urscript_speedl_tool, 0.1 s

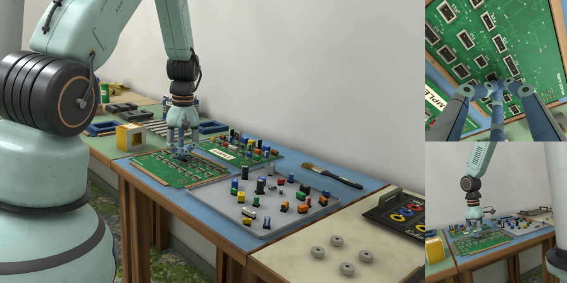R -74 386 1033, 0 100 1, -93 0 36, 0, tips 0 -3 144, 6 4 146, -3 5 144. Base. Camera 411, 1 31 95, 100 -3 0

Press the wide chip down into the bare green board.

speedl(in_tool([0.012, -0.012, -0.106, 0.00, 0.00, 0.00]), a=5)
rq_move(225)
set_thumb([0.000, -0.165, 0.125])
set_index([0.180, 0.100, 0.200])
set_middle([-0.175, 0.100, 0.195])
set_base([0.000, 0.000, 0.00])
